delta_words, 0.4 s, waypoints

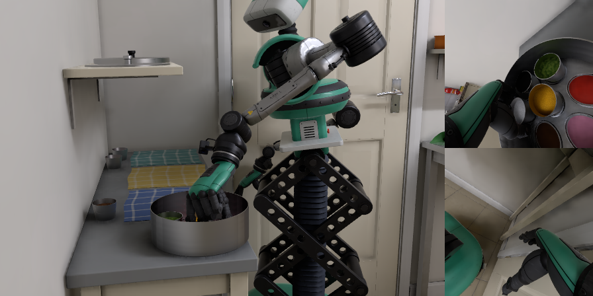R 109 607 1782, 17 99 1, -99 17 -2, 96, tips 15 -12 123, 21 106 124, 4 106 125, -13 107 122, -28 104 102. L -27 355 874, 18 96 -20, 76 0 65, 40, tips 14 -8 124, 15 -81 125, 6 -45 64, -10 -42 57, -22 -41 52. Base. Camera 1211, 0 21 98, 100 2 0

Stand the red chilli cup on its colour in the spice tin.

R right 0t500500500 L up 46 close 1t500499500i500497500m500501510r500501508l501503507 B500500500
